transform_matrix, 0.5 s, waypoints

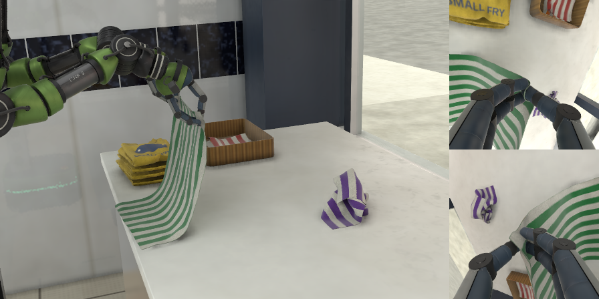R 479 -135 293, 44 -5 -90, -88 14 -44, 0, tips 0 -4 145, 12 3 146, -12 4 147. L 480 134 293, 44 0 -90, 89 7 44, 0, tips 0 5 145, 12 -3 145, -12 -3 147. Base. Camera 148 -1462 644, 27 91 -30, 95 -30 -5
right matrix: -0.149 -0.885 0.441 0.479 -0.989 0.142 -0.048 -0.135 -0.021 -0.443 -0.896 0.293; gripper: 0.000; thumb: 0.000 -0.004 0.145; index: 0.012 0.003 0.146; middle: -0.012 0.004 0.147
left matrix: -0.068 0.893 0.445 0.480 0.997 0.073 0.004 0.134 -0.029 0.444 -0.896 0.293; gripper: 0.000; thumb: 0.000 0.005 0.145; index: 0.012 -0.003 0.145; middle: -0.012 -0.003 0.147
base: 0.000 0.000 0.000

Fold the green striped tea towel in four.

right matrix: -0.149 -0.886 0.438 0.481 -0.989 0.142 -0.049 -0.135 -0.019 -0.441 -0.897 0.292; thumb: 0.000 0.020 0.130; index: 0.012 -0.016 0.136; middle: -0.012 -0.018 0.136
left matrix: -0.069 0.894 0.442 0.482 0.997 0.074 0.006 0.134 -0.028 0.441 -0.897 0.292; thumb: 0.000 -0.017 0.132; index: 0.012 0.012 0.137; middle: -0.012 0.017 0.136
base: 0.001 0.000 0.000
